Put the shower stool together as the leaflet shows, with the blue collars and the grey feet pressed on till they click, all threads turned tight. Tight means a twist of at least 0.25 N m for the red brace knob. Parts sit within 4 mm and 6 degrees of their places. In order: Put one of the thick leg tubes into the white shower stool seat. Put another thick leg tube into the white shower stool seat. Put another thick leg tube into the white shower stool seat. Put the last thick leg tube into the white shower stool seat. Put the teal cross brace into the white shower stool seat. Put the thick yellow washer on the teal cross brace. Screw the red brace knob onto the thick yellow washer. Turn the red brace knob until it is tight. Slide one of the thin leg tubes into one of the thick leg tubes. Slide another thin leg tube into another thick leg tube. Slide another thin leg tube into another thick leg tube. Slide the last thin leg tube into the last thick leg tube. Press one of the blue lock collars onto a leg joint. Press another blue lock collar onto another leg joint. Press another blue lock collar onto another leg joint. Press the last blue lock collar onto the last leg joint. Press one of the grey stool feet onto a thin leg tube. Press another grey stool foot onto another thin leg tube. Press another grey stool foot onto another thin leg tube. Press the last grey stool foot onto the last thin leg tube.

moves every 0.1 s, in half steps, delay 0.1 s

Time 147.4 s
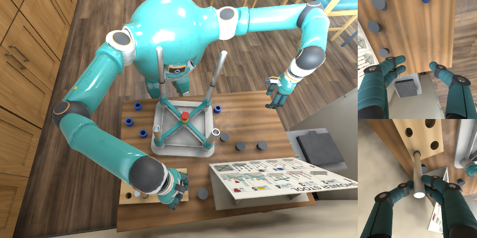C563 R510643262534593490527500596012t500486644i512516646m488514646e429606309 L607645355500600500512500599049t500534645i512468646m488468646e636595424

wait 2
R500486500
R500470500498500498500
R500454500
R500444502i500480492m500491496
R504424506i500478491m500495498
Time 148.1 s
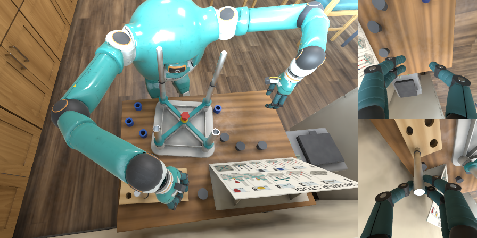C563 R510636262535593489527501596008t500487644i512519647m488507644e429604309 L607645355500600500512500599049t500534645i512468646m488468646e636595424

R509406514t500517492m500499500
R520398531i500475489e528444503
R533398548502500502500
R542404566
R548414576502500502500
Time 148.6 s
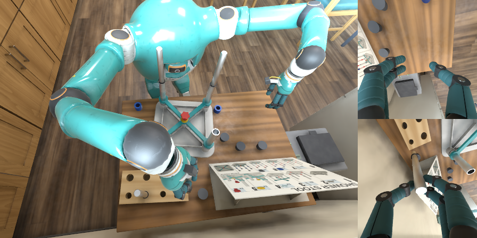C563 R515611270534593490527501596007t500489643i512519647m488506644e436592309 L607645355500600500512500599049t500534645i512468646m488468646e636594424

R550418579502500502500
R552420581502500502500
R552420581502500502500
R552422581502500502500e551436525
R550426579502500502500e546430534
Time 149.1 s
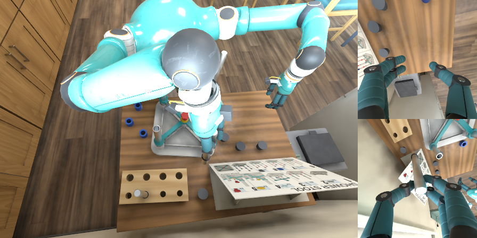C563 R529589292532594491527500596007t500489644i512519647m488506644e449580312 L607645355500600500512500599049t500534645i512468646m488468646e636594424

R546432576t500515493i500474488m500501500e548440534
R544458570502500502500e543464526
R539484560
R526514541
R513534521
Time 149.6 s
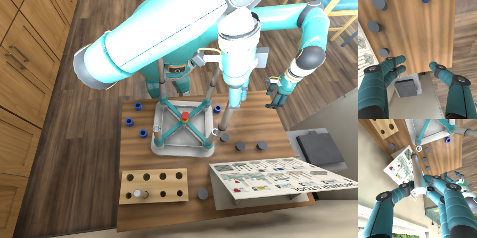C563 R540578311531595491528500596007t500489644i512519647m488506643e461567320 L607645355500600500512500599049t500534645i512468646m488468646e636594424

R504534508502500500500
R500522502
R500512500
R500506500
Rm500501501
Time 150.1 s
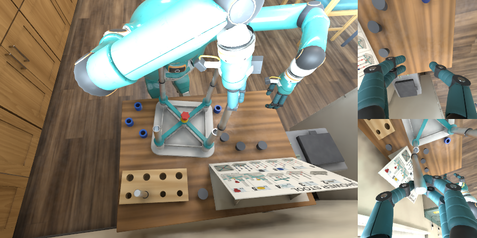C563 R541584313531595492528499596007t500489644i512519647m488506643e460571317 L607645355500600500512500599049t500534645i512468646m488468646e636594424

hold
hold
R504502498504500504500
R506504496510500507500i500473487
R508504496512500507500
